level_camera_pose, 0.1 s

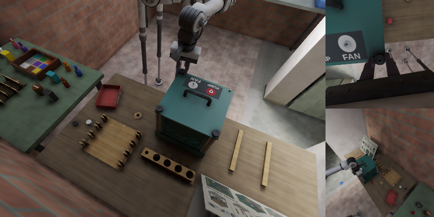R 100 494 522, 0 100 1, -94 0 33, 25. Base. Camera 748, 3 84 54, 100 -3 0
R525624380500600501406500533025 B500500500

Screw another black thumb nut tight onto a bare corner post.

R525624381500600500435500576016
